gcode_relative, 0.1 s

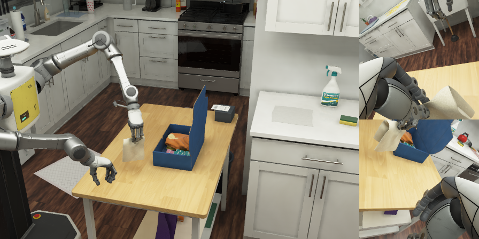R 635 -304 191, 0 0 -100, 65 76 0, 29, tips 15 28 135, 25 73 136, 7 73 135, -11 74 131. L 672 47 209, 0 0 -100, -52 85 0, 0, tips 16 -39 135, 25 -54 136, 6 -56 135, -11 -52 132. Base. Camera 1273 -1701 1245, -18 87 -45, 98 21 0

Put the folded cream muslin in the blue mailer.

T1 G91 G1 X0.0 Y0.0 Z0.0 A0.0 B0.0 C0.0 S29.4
T2 G91 G1 X6.7 Y6.0 Z4.1 A-0.1 B0.0 C2.9 S0.0
